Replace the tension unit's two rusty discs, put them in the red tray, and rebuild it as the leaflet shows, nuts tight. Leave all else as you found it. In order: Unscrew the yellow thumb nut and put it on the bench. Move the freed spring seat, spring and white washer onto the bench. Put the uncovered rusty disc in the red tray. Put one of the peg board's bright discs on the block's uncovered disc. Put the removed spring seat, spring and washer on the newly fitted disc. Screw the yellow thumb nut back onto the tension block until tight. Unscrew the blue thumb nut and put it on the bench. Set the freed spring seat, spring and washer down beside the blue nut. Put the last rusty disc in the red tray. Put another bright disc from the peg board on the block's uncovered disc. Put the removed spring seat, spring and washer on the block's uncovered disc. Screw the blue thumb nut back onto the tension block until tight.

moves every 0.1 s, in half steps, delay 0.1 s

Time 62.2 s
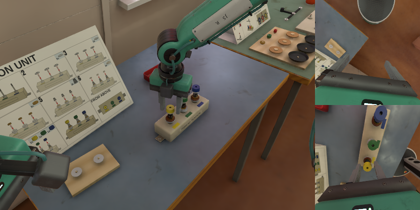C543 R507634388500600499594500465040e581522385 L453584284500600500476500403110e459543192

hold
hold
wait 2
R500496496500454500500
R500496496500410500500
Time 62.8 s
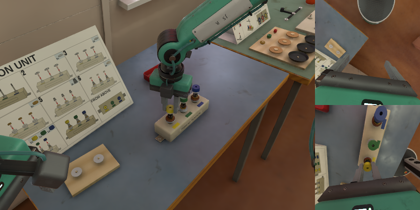C543 R507634389500600500594500465024e581522385 L453584284500600500476500403110e459543192

R502496496500396500500
R502496496500394500500
R502496496500394500500
R502496496500396500500
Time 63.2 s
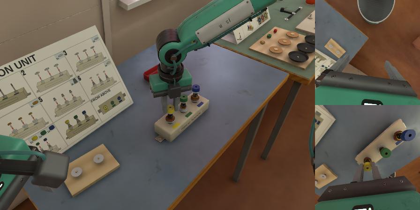C543 R507634389500600500593500537024e587531391 L453584284500600500476500403110e459543192

R502496496500396500500
R504496496500396500500
R504496496500394498500
R504496496500396498500
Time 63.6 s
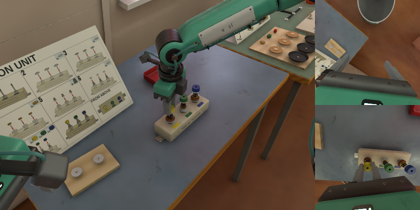C543 R507634388500600500529500596024e593543397 L453584284500600500476500403110e459543192

R504496496500396500500
R506496498502396500500
R506496498502396500500
R506496498500396500500
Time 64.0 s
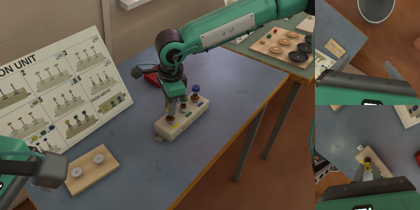C543 R506633388500600500460500592024e595550399 L453584284500600500476500403110e459543192

R506496498502396500500e501524508
R506496498502396500500
R506496500502396500500
R506496500502396500500
